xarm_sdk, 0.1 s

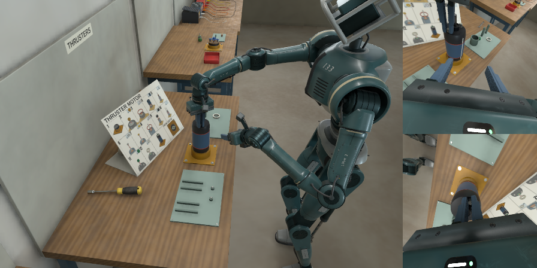R 586 1 204, -1 0 -100, 84 54 0, 9. L 445 77 215, 44 -75 -50, -87 -50 -1, 75. Base. Camera 489 1115 990, 7 -80 -60, -100 -8 0
right.set_servo_cartesian([586.4, 1.0, 204.1, -179.8, -0.3, 122.6])
right.set_gripper_position(70)
left.set_servo_cartesian([445.3, 76.9, 215.3, -179.3, -60.2, -60.5])
left.set_gripper_position(582)
base.move(0.0, 0.0, 0.0)

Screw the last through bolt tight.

right.set_servo_cartesian([586.8, 1.0, 204.1, -179.8, -0.3, 112.0])
right.set_gripper_position(48)
left.set_servo_cartesian([445.0, 76.9, 215.4, -179.3, -60.2, -60.5])
base.move(0.1, -0.1, 0.0)
